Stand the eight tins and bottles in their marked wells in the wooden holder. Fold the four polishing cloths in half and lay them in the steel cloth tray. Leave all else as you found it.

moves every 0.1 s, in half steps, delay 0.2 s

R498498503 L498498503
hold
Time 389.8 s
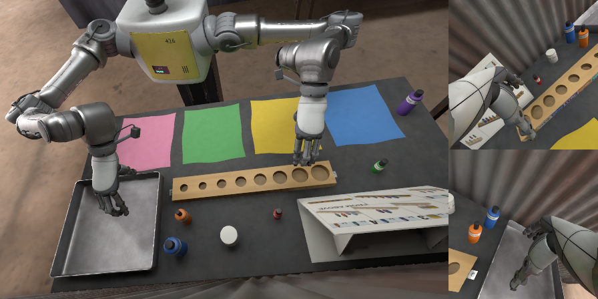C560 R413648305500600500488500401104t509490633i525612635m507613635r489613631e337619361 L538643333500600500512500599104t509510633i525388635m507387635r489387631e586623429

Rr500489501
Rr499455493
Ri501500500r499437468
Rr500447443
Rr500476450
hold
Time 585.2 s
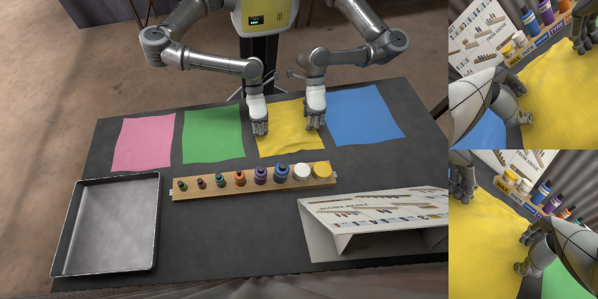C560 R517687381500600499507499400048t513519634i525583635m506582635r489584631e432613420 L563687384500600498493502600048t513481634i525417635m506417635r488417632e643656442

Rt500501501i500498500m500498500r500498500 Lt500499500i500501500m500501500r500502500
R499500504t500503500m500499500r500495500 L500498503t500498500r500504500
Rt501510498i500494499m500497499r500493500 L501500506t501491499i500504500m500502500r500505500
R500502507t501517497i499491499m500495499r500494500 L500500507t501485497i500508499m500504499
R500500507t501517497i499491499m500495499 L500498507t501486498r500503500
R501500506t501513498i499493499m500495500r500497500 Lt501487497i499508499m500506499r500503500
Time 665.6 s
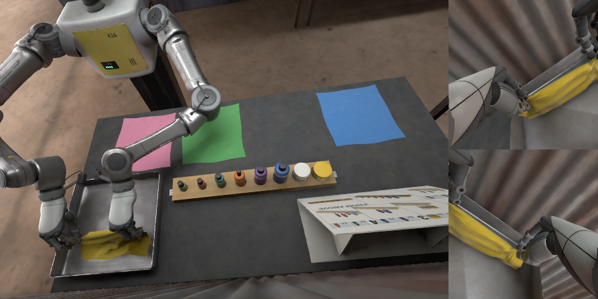C560 R362673278502595469507469405003t518544634i525560636m506567634r489557631e288613366 L408673281502595469494531595000t517459635i526446636m506447636r489449631e469647383

R496524527t501515494 L497522525t502480493
R497522525t501515494 L497522525t502481493
R498520523t501515494 L498522523t502481493
R498520523t501515494 L498518523t502481493
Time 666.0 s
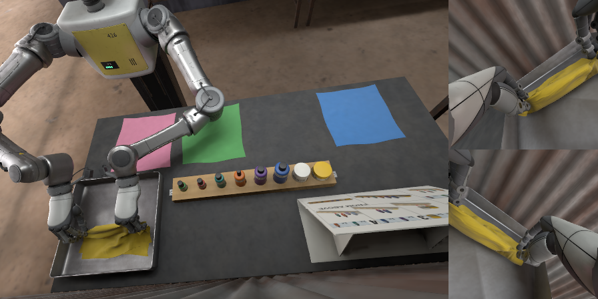C560 R362679283502595469507469405003t518544634i525560636m506567634r489557631e285615366 L408679286502595469494531595000t517459635i526446636m506447636r489449631e471651386

R497518522t501515494 L498518520t502480493e504508505
R499514519t501515494 L497514518t502480493
R498510513t501515494 L500510514t502481493
R499506509t501515494 L500506510t502481493
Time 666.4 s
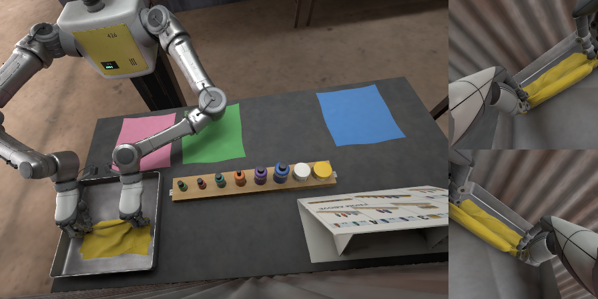C560 R361683288502595469507469405003t518544634i525560636m506567634r489557631e284617367 L407683291502595469494531595000t517459635i526446636m506447636r489449631e473655388

R498502506t501515494 L501502506t502481493
Rt501515494 Lt502481493
Rt501515494 Lt502481493
Rt501515494 Lt502481493
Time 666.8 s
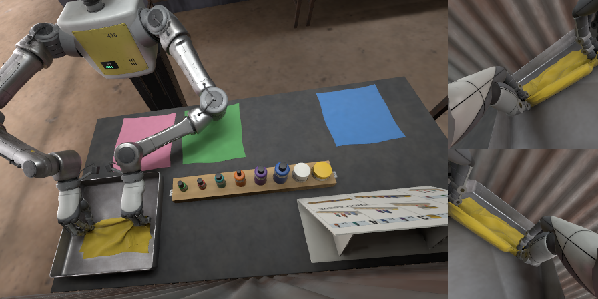C560 R361685289502595469507469405003t518544634i525560636m506567634r489557631e283618367 L407684292502595469494531595000t517459635i526446636m506447636r489449631e473656389

Rt501515494 Lt502481493
Rt501513495i498488496m500498500r500501501 Lt502483494i497509496m500506497r500499500
Rt500505498i499494498m500497501r500503501 Lt501488497i498505498m500503498r500497500
Rt499495500i500503499m500498501r500507500 L499498502502500501500t500497499i500496500m500496499r500493500
R499498502503500500500i500503499m500496500r500504500 L499498502503498500500t500500499i500492501m500494499
Rt499493501i500506499m500499500r500505500 L499498502503498500500t500500499i499496499r500494500
R502496501503500500500i500505500 L499498502503500500500t500502500i499497499m501496500
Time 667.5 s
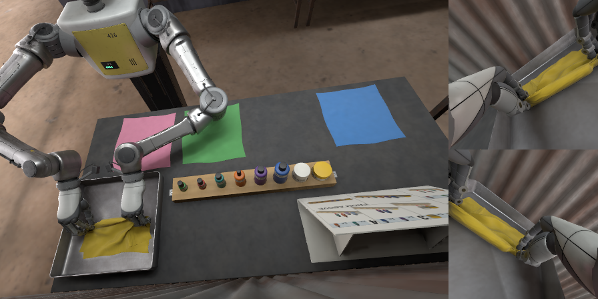C560 R361685289502595469507469405003t517543634i525559636m507565635r489560632e283618367 L407685292502595470494530595000t517458635i525444636m506445636r489446631e473655389

R500496503t499495500i500504500m500504500r500504500 L500496503t500503500m500497500r500496500
R500496503503500500500i500503500r500503500 L499496504503500500500i500498500
R499496504504502501500t500497500i500502500m500504500r500503500 L498496506504500501500t499504500i500497500m500496500r500496500
R500496507504500501500i500502500 L498496506504500501500i500496500r500496500
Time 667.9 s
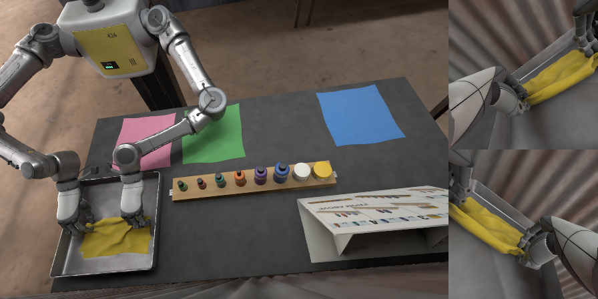C560 R361684289502596471507471404013t516536634i525566635m507565635r489566631e283618367 L408685292502596471493529596004t517459634i524439635m507439635r489440631e473655388

R499498509504500501500t499496500i500504500m500504500r500504500 L500496507504500501500t499504500i500496500m500496500r500496500
R499498509504500501500 L499496509504500501500
R499496509504500501500t499497500i500503500m500503500r500503500 L499496509504500501500t499503500i500497500m500497500r500497500
R499496509 L500498507504500501500
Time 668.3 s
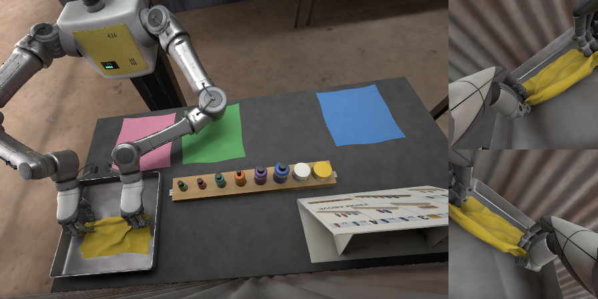C560 R361684290502597475506475403020t516533634i525569635m507569635r489569632e283617367 L407684293502597475493525597012t516463634i524435635m507435635r489435631e473654388

R499496509504500501500t499496500i500504500m500503500r500504500 L499498509504500501500t499504500i500496500m500496500r500496500
R499498512504500501500t499493500i500507500m500506500r500507500 L499496512504500501500t499506500i500494500m500494500r500494500
R499498516504500501500m500506500 L499496516t499509500i500491500m500491500r500491500
R498498520 L498496520503500500500t499508500i500492500m500491500r500491500
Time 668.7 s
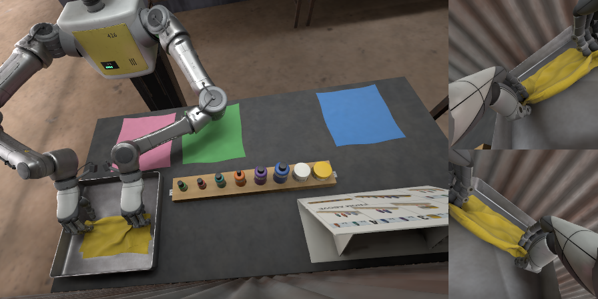C560 R361684292501597478506478403027t515529634i525572635m507572635r488573632e283616367 L407684295501598478493522597019t516467634i524432635m506432635r489431631e473653388

R497496525503500500500m500502500 L497496525503500500500t499506500
R498498528503500500500t500499500 L498498528503500500500
R498496528504500501500 L498496528504500501500
R499496526504500501500 L499496526504500501500
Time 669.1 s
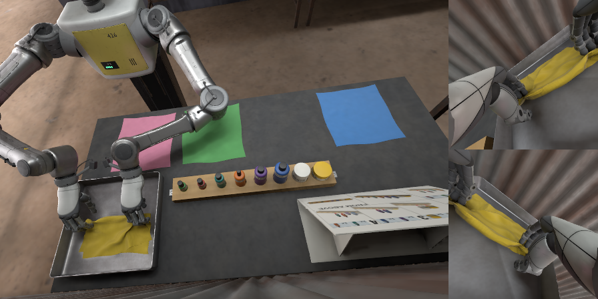C560 R361684295501598480506480402039t514523634i525578635m507578635r488579632e282615367 L407684299501598480493520598038t514476634i525422635m506422635r489421631e474653388

R498492523506500499500 L498492523506500499500
R500488522507500500500i500501500r500501500 L498488520507500500500i500499500e503484495
R499480519509500501500t500499500m500501500 L499482519509500501500t500501500
R497478518509500501500 L497478518509500501500
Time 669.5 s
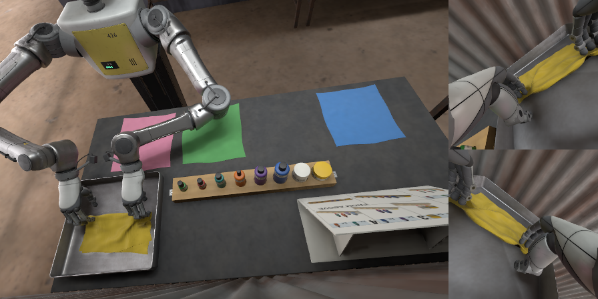C560 R360683301501599483506483402040t514523634i525578635m507579635r488579632e280614368 L407683304501599483493517598040t514477634i525422635m506421635r489420631e476654389

R497474515507500500500t500498500i500502500m500502500r500502500 L499472516508500499500t500502500i500498500m500498500r500498500
R498470513507500500500t500499500i500501500m500501500r500501500 L498468513507500500500t500501500i500499500m500499500r500499500
R500466514507500500500t500498500i500502500m500502500r500502500 L498464513507500500500t500502500i500498500m500497500r500497500
R500462514506500502500t500499500i500500501m500501500r500501500 L500462514507500500500t500501500i500499500m500499500r500499500
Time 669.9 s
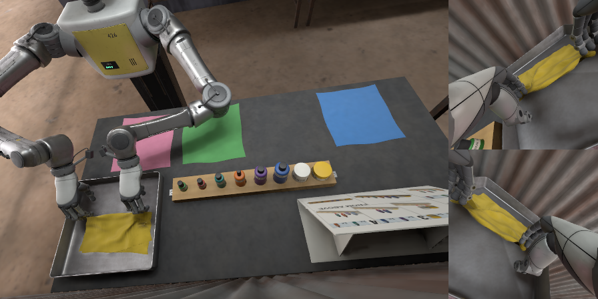C560 R360679305501599489506489401042t514522634i525580635m507580635r488580632e279611369 L406679308501599489493511599041t514478634i525421635m506421635r489420631e477649388

R498460513506500502500t500497500i500503500m500503500r500503500 L501462513506500499500t500503500i500497500m500497500r500497500
R498462513507500500500t500499500i500500501m499500500r500500499 L499462512506500499500t500501500i500499500m500500499r500500501
R499464512506500499500t500498500i500502500m500502500r500502500 L496462512506500502500t500502500i500498500m500498500r500498500
R499464512504500501500 L498464513506500502500r500499500
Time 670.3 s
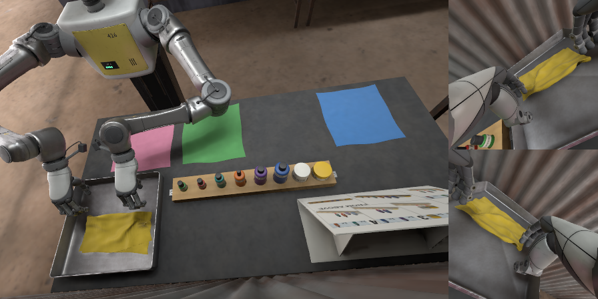C560 R360673307500600493506493400045t514521634i525581636m507581635r488582632e278607369 L406673310500600494493507600045t514480634i525419635m506418635r489418631e477645387

R499470512504500501500 L499470512
R499480509t500499500 L500480507503500500500
R499488504 L499488504
hold
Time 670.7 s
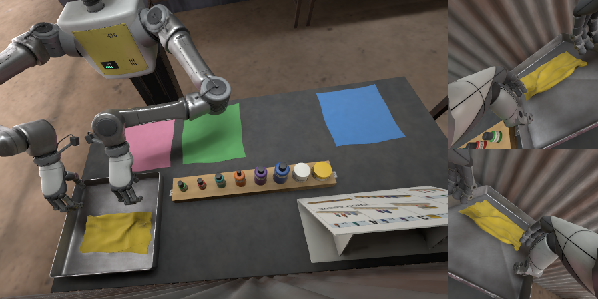C560 R360665310500600497506497400049t513519634i525583636m507584635r488584632e277603370 L406665313500600497493503600049t513482634i525417635m507416635r488416631e477641386

hold
L500498500t500499500
L501502496t500497500i500501500m500501500r500501500
L502506487t500493499i500503500m500502500r500503500
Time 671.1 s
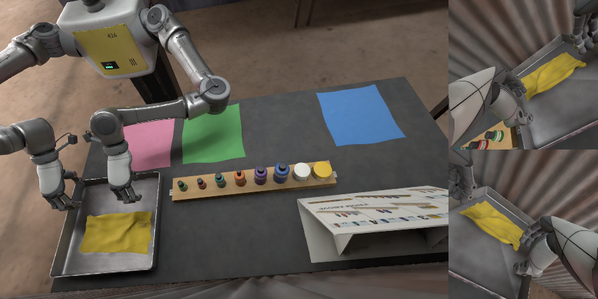C560 R360663310500600498506498400049t513518634i525583636m507584635r488584632e277602370 L406663313500600498493502600049t513482634i525417635m507416635r488416631e477640385

L505512472t500499500m500503500
L507516461498500499500t500496500m500501500r500503500
L509518455t500501500m500501500r500501500e486500492
Re502512497 L509520452497502500500t500499500r500502500e484500491
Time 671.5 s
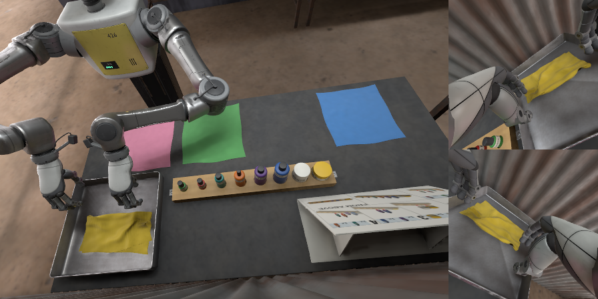C560 R360663310500600498506498400049t513518634i525583636m507584635r488584632e277602370 L407666308500600499493501600043t514478634i525419635m507419635r489419631e476641385

L507520451t500494499i500504500m500503500r500502500
L507520451496500499500t500499500i500502500r500503500
R499500502502500501500 L509520452t500499500i500501500m500501500
L509522455t500495499i500503499m500502499r500501500
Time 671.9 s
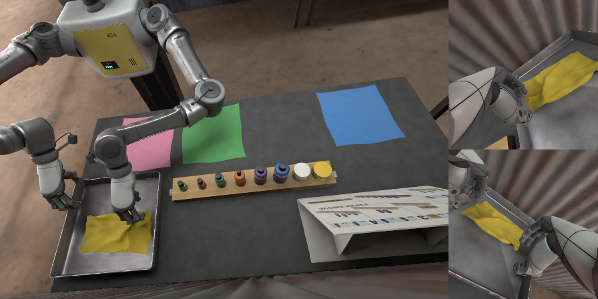C560 R360663310500600498506498400049t513518634i525583636m507584635r488584632e277603370 L408670299500600498494502600040t514476634i525420635m506420635r489421631e472641383

R500498503 L507524466497500500500t500501500i501500500m500501500
L506528477t500496500i500503500m500502500
L502532490t499504501i500499501m500500501
L501532498
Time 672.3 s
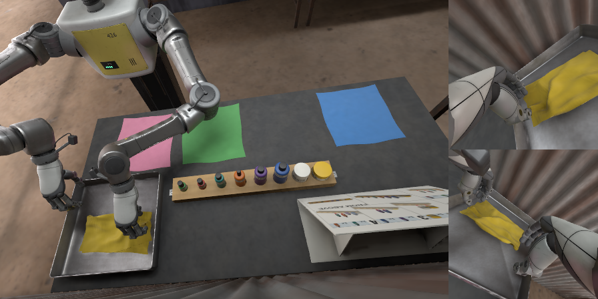C560 R360663310500600498506498400049t513518634i525583636m507584635r488584632e277603370 L410676288501600497493503600034t515473633i525423635m506422635r489422631e468642381

L500530503i500499500
L499528504
L499520502
L499514502
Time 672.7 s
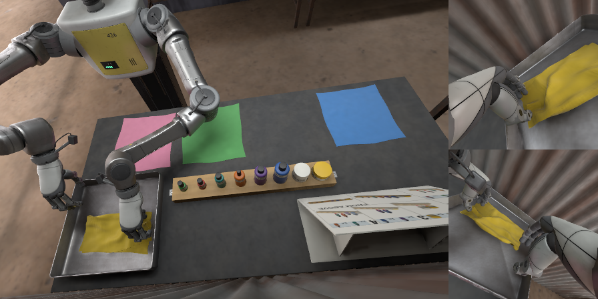C560 R360663310500600498506498400049t513518634i525583636m507584635r488584632e277603370 L411683287500600496493504600037t514476634i525423635m506422636r489422631e467646382

L500510503
L500508503
L500506503
hold
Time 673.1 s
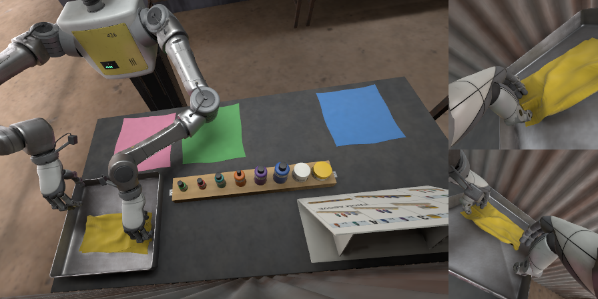C560 R360663310500600498506498400049t513518634i525583636m507584635r488584632e277603370 L411686287501600496493504600037t514476634i525423635m506422636r489422631e467648382

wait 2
L499502502t500503500i500498500m500499499r500498500
Lt499507500i500494500m500495499r500494500
Lt498512500i500491500m500492500r500491500
L500502503t497516500i500490500m500489500r500490500
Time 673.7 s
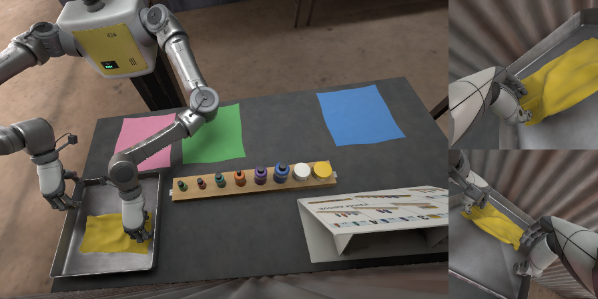C560 R360663310500600498506498400049t513518634i525583636m507584635r488584632e277603370 L410686287500600496493504600037t514476634i525422635m506422635r489422631e466648382

Lt497519499i500490500m500489500r500489500
Lt497519499i500490500m500490500r500490500
Lt498514498
Lt499508499i500497500
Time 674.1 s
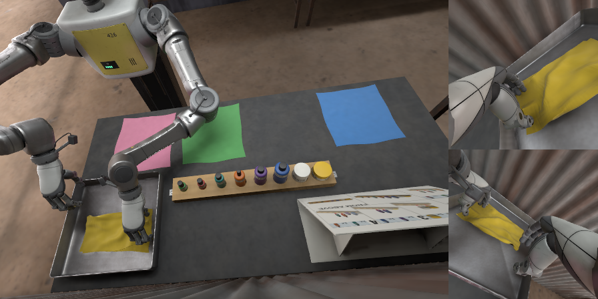C560 R360663310500600498506498400049t513518634i525583636m507584635r488584632e277603370 L410686287500600496493504600059t512487634i525412635m507412635r489412631e466648382

Lt499502500i500502500m500501500r500501500
Lt501489502i500506500m500503500r500504500
Lt501480502i499509500m500505500r500507500
Lt501477501i499509500m500505500
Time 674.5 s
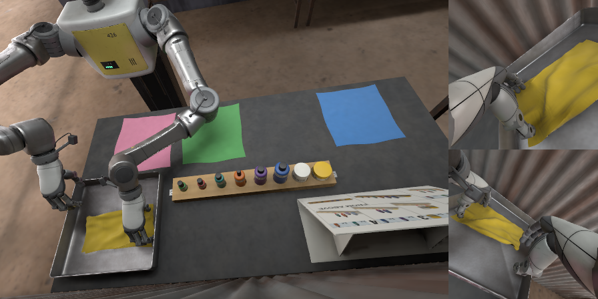C560 R360663310500600498506498400049t513518634i525583636m507584635r488584632e277603370 L410686287501600497493504600083t510504632i525405635m507405635r488404631e466648382

Lt501484500i500507500m500505500r500506500
Lt500492500i500505500m500506500r500507500
Lt499508499i501491500m500496500r500495500
Lt498513499i500488500m500492500r500490500
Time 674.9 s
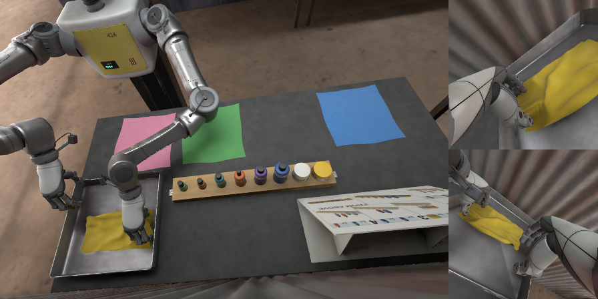C560 R360663310500600498506498400049t513518634i525583636m507584635r488584632e277603370 L410686287501600497493503600055t513484634i524415635m506411635r489411631e466648382

Lt498515499
Lt498511500
Lt499507500
hold
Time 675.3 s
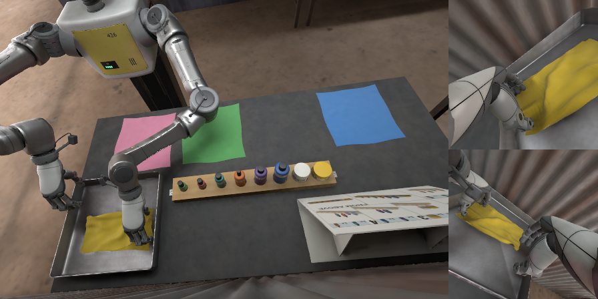C560 R360663310500600498506498400049t513518634i525583636m507584635r488584632e277603370 L410686287501600497493503600072t511493633i525406635m507406635r488405631e466648382

Lt500501500
Lt500499500
Lt500498500
Lt500497500
Lt501496500
Lt501495500
Lt501495501
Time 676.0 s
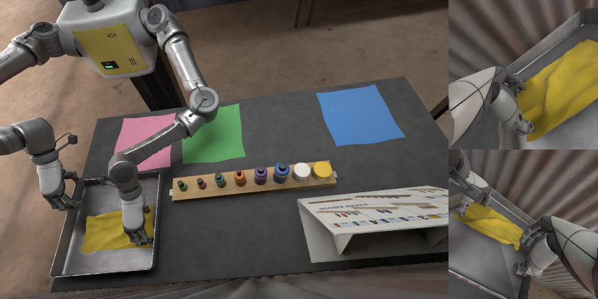C560 R360663310500600498506498400049t513518634i525583636m507584635r488584632e277603370 L410686287501600497493503600077t511498633i524405635m507405635r488404631e466648382

hold
Lt501496501
L500498503e501494498
L500496503m500501500r500501500
L500490500i500502500r500503500
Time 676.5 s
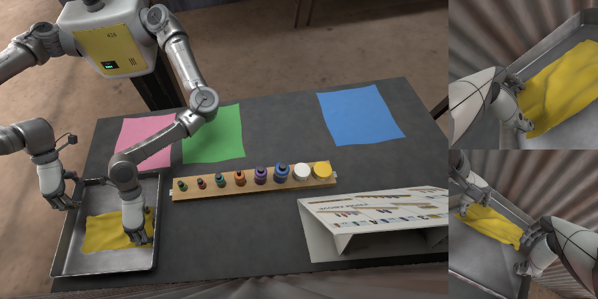C560 R360663310500600498506498400049t513518634i525583636m507584635r488584632e277603370 L410686287501600497493503600074t511495634i524405635m507405635r488404631e466648382

L499486502t500494500i500505500m500503500r500507500
L499486504t500499500i500503500r500503500
L500490507t500497500i500503500m500504500r500502500
L501492508t500499500m500501500r500503500
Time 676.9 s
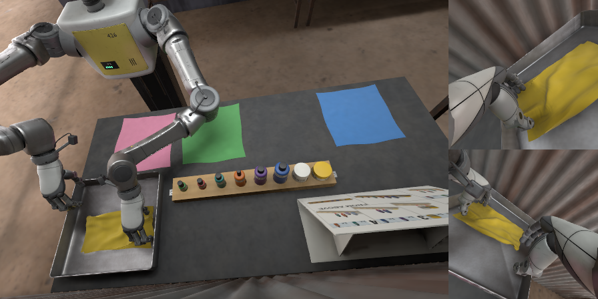C560 R360663310500600498506498400049t513518634i525583636m507584635r488584632e277603370 L410684287500600496493504600067t512490634i524408635m506407635r489409631e467647382

L501496508t500494500i500504500m500501500r500505500
L500498510t500499500m500503500r500503500
L499498509t501497500i500505500m500505500r500504500
L499498509502500501500t501496500i500505500m500505500
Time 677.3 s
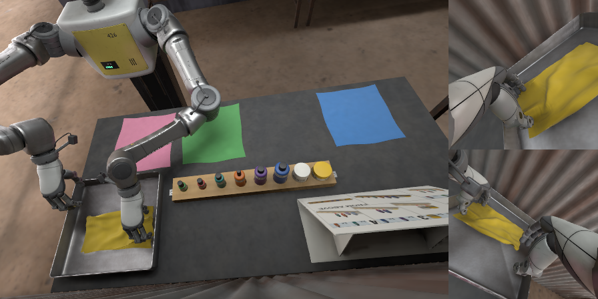C560 R360663310500600498506498400049t513518634i525583636m507584635r488584632e277603370 L411684289501600496493504600061t512487634i524411635m506409635r489412631e468646382

L499498509t501496500i500505500m500505500r500505500
L499498509t501496500m500505500r500503500
L499498509t500499500i501500500m500501500
L500498507t500494499i500503500m500501500
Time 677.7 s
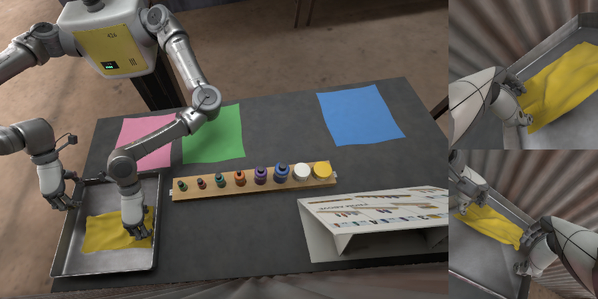C560 R360663310500600498506498400049t513518634i525583636m507584635r488584632e277603370 L410684290500600497493503600051t513483634i524417635m506415635r489417631e469647383

L501498506t500499500i500501500m500501500
Lt500497500i500502500
Lt500501500i500499500
Lm500501500
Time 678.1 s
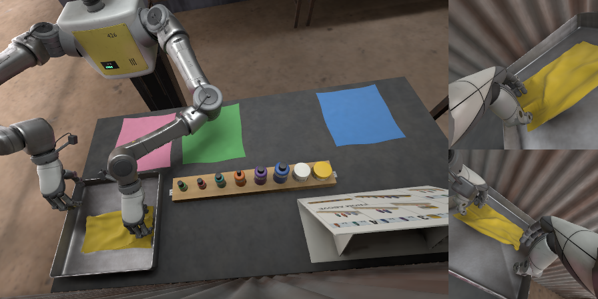C560 R360663310500600498506498400049t513518634i525583636m507584635r488584632e277603370 L410684291500600497493503600046t514480634i525419635m506417635r489418631e470647383

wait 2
L498500503
L498502503
L499506502503500500500
L500508503
L500508503
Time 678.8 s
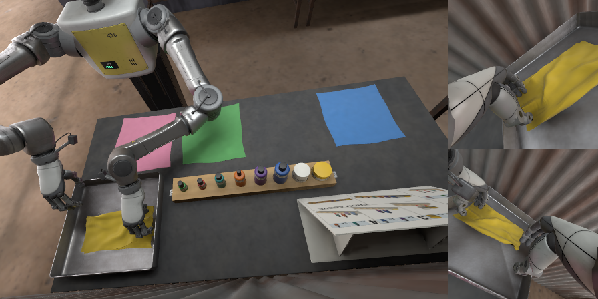C560 R360663310500600498506498400049t513518634i525583636m507584635r488584632e277603370 L410684291500600497493503600046t513481634i525418635m506418635r489418631e469647383

L500506503
L499504502
L499504502
Lt500499500
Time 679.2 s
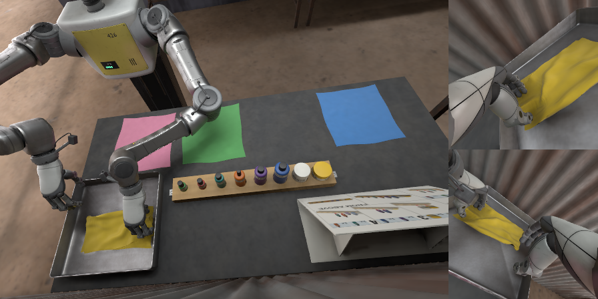C560 R360663310500600498506498400049t513518634i525583636m507584635r488584632e277603370 L410686291500600498493502600046t513481634i525418635m506418635r489418631e469648383

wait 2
Lt500502500i500497500m500497500r500498500
Lt499506500i500494500m500492500r500494500
L500502503500500500500t498511500i500491500m500487500r500491500
Lt497515500i500490500m500484500r500489500
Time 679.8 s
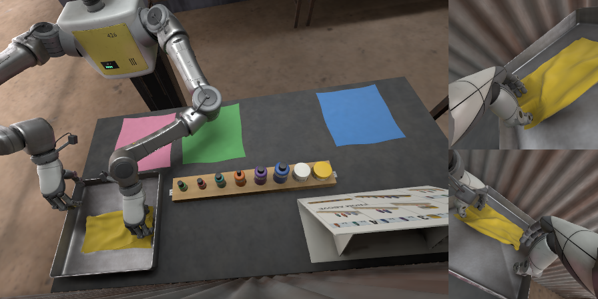C560 R360663310500600498506498400049t513518634i525583636m507584635r488584632e277603370 L410686291500600498493502600047t513481634i525418635m506418635r489417631e469648383

L500502503t497518499i500490500m500483499r500490500
Lt497516499m500487499
Lt498512499
Lt499506499i500498500m500502501
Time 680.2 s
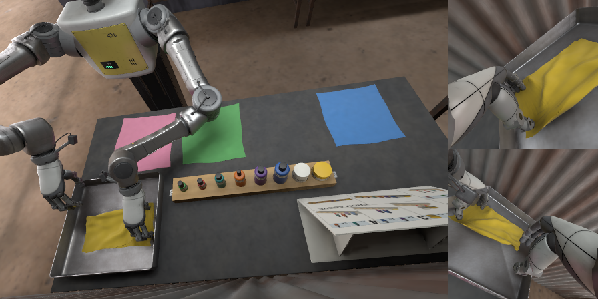C560 R360663310500600498506498400049t513518634i525583636m507584635r488584632e277603370 L410686291500600499493501600079t511496634i525405635m506399635r489404632e469648383

Lt500494501i500503500m500503501r500503500
Lt501483501i500507500m500506501
Lt501477501i500510500m500506500r500503500
Lt501480500i500508500m500506500r500502500
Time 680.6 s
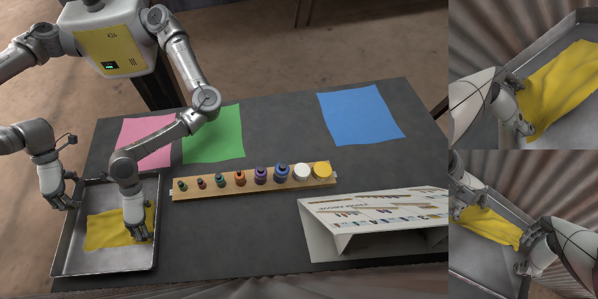C560 R360663310500600498506498400049t513518634i525583636m507584635r488584632e277603370 L410686291500600498493502600083t510500634i525405635m506398635r489404631e469648383

Lt500487499i500507500m500506500r500505500
Lt500494499i500506500m500507500r500508500
Lt499498499i500505499m500507500r500510500
Lt499499500i500504500m500506500r500509500
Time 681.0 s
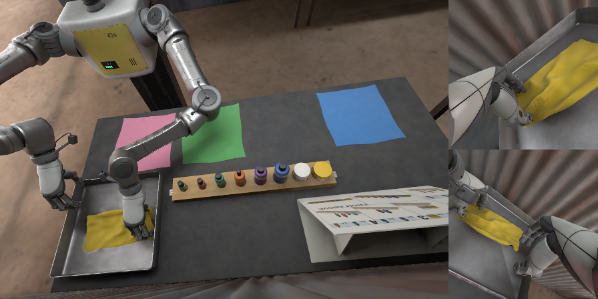C560 R360663310500600498506498400049t513518634i525583636m507584635r488584632e277603370 L410686292500600499493501600054t514480634i525415636m506405635r489408631e469648383

Lt499500500m500504500r500507500
hold
Li500502500m500502500r500504500
Lm500502500
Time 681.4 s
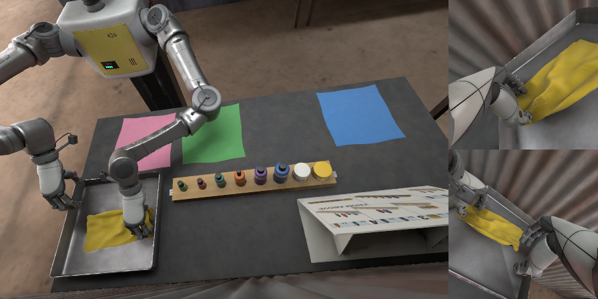C560 R360663310500600498506498400049t513518634i525583636m507584635r488584632e277603370 L410686291500600499493501600048t514480634i525419635m506412635r489418632e469648383

Lt499503500i500498500m500499500r500499500
L500500503t498510501i500489501m500493501r500488501
Lt497516500i500482500m500488500r500483501
Lt497516500i500483500m500489500r500484500
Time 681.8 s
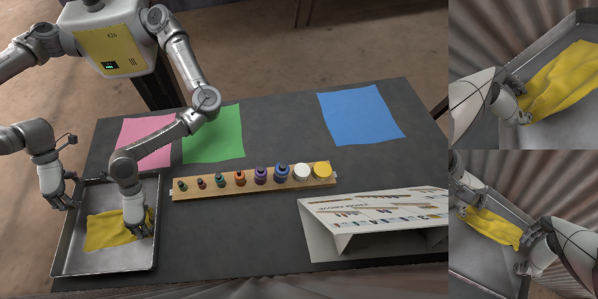C560 R360663310500600498506498400049t513518634i525583636m507584635r488584632e277603370 L410686291500600498493502600048t514481634i525419635m506413635r489421632e469648383

Lt498513499i500487498r500489499
Lt499508499i500492499
Lt499505500i500496500
Li500501501
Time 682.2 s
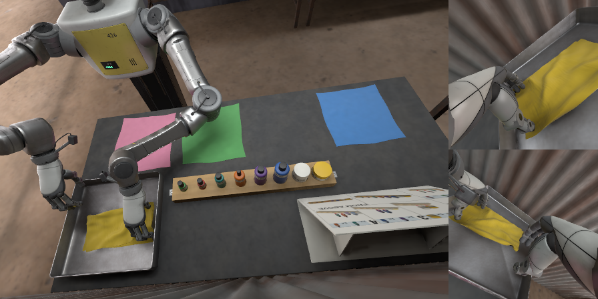C560 R360663310500600498506498400049t513518634i525583636m507584635r488584632e277603370 L410686291500600499493501600082t511498634i525399635m506401635r489402632e469648383

Li500502500
Lt500493501i500504501m500501500r500503500
Lt501486501i500506501m500503500r500505500
Lt501480500i500509501m500505500
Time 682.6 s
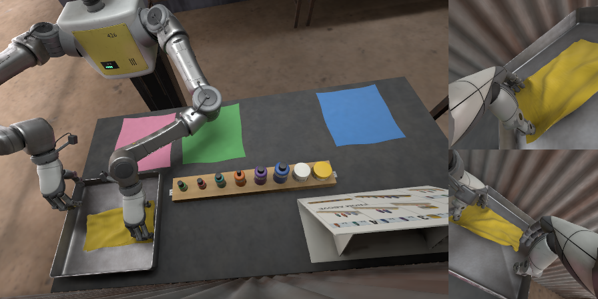C560 R360663310500600498506498400049t513518634i525583636m507584635r488584632e277603370 L410686292500600499493501600085t510501634i525399635m506401635r489400632e469648383

Lt500483500
Lt500490499i500505499m500504499r500503500
Lt499495499i500504499m500506499r500506500
Lt499499499i500504499m500506500r500508500
